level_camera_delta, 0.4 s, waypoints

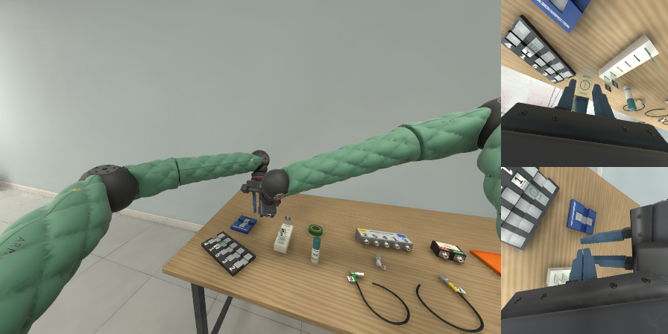R 40 337 592, -17 76 62, -2 -64 77, 0. L 39 352 618, 1 91 -41, 100 0 3, 31. Camera 494, 0 26 96, 100 0 0

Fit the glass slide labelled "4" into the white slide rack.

R500500500500500500500 L485485507507509497500
